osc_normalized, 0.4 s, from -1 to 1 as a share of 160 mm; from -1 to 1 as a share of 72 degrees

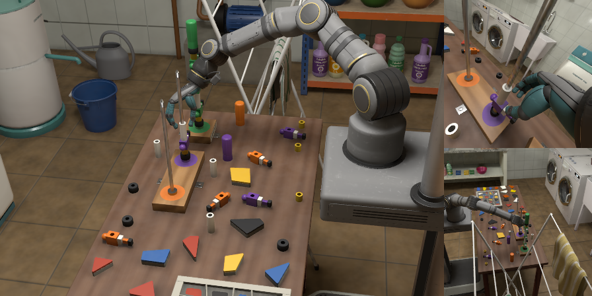R 573 -140 136, -10 34 -93, 95 31 1, 29, tips 13 19 104, 20 61 105, 5 60 105. Base. Camera 158 1237 1069, 18 -79 -58, -98 -19 -4

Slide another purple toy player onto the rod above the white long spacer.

[-0.110, 0.009, 0.009, 0.000, -0.001, -0.217, 0.08, 0.000, -0.006, 0.000, 0.000, 0.000, 0.000, 0.000, 0.004, 0.006, 0.000, 0.000, 0.000]
